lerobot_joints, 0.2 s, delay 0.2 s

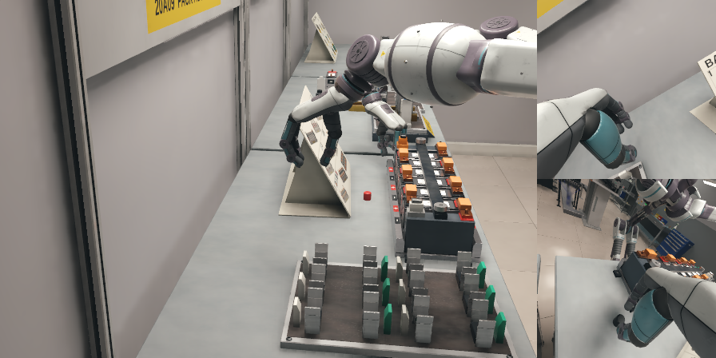R joints 137 62 -125 78 -47 94 53, 648 -499 32, 0 0 -100, -71 71 0, 15, tips 22 33 153, 23 83 154, 9 55 91. L joints 146 42 -112 97 77 -59 61, 855 161 228, 2 -5 -100, -100 0 -2, 34, tips 21 -30 153, 34 -85 155, 10 -85 155. Torso joints 397. Base. Camera 767 1446 660, 13 -93 -35, -99 -14 0
{"right_j1.pos": 136.9, "right_j2.pos": 61.9, "right_j3.pos": -125.3, "right_j4.pos": 78.5, "right_j5.pos": -47.2, "right_j6.pos": 93.7, "right_j7.pos": 53.2, "right_grip.pos": 13, "right_thumb_x.pos": 21.7, "right_thumb_y.pos": 33.1, "right_thumb_z.pos": 152.5, "right_index_x.pos": 22.9, "right_index_y.pos": 83.0, "right_index_z.pos": 153.7, "right_middle_x.pos": 8.7, "right_middle_y.pos": 54.5, "right_middle_z.pos": 91.4, "left_j1.pos": 145.8, "left_j2.pos": 42.2, "left_j3.pos": -112.2, "left_j4.pos": 96.6, "left_j5.pos": 77.0, "left_j6.pos": -59.2, "left_j7.pos": 61.3, "left_grip.pos": 29, "left_thumb_x.pos": 21.4, "left_thumb_y.pos": -30.4, "left_thumb_z.pos": 153.3, "left_index_x.pos": 33.9, "left_index_y.pos": -85.4, "left_index_z.pos": 154.9, "left_middle_x.pos": 9.5, "left_middle_y.pos": -85.1, "left_middle_z.pos": 154.9, "t1.pos": 397.3, "forward.pos": 0.0, "left.pos": 0.0, "turn_left.pos": 0.0}

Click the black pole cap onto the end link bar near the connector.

{"right_j1.pos": 134.4, "right_j2.pos": 61.7, "right_j3.pos": -125.1, "right_j4.pos": 78.0, "right_j5.pos": -47.7, "right_j6.pos": 91.8, "right_j7.pos": 52.0, "right_grip.pos": 11, "right_thumb_x.pos": 21.7, "right_thumb_y.pos": 36.0, "right_thumb_z.pos": 153.7, "right_index_x.pos": 22.9, "right_index_y.pos": 81.1, "right_index_z.pos": 155.0, "right_middle_x.pos": 8.7, "right_middle_y.pos": 54.5, "right_middle_z.pos": 93.4, "left_j1.pos": 145.8, "left_j2.pos": 42.2, "left_j3.pos": -112.2, "left_j4.pos": 96.7, "left_j5.pos": 77.0, "left_j6.pos": -59.2, "left_j7.pos": 61.3, "left_grip.pos": 29, "left_thumb_x.pos": 21.8, "left_thumb_y.pos": -30.5, "left_thumb_z.pos": 153.2, "left_index_x.pos": 33.9, "left_index_y.pos": -85.4, "left_index_z.pos": 154.8, "left_middle_x.pos": 9.5, "left_middle_y.pos": -85.1, "left_middle_z.pos": 154.9, "t1.pos": 397.3, "forward.pos": 0.1, "left.pos": 0.1, "turn_left.pos": 0.0}
